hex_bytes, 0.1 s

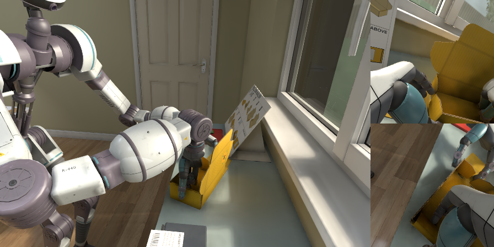R 7 511 610, -16 87 -47, 27 50 82, 32, tips 22 19 152, 23 88 153, 9 54 87. L 86 511 803, -20 57 -80, -97 1 25, 66, tips 22 -18 154, 29 -102 156, 6 -107 155. Base. Camera 1346, 1 39 92, 100 -1 0

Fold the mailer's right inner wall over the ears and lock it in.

8017FF812800800800B078008008008008008008008008008008008008008008009647FF7CE7FC7FF82F7F98008317FF800800800
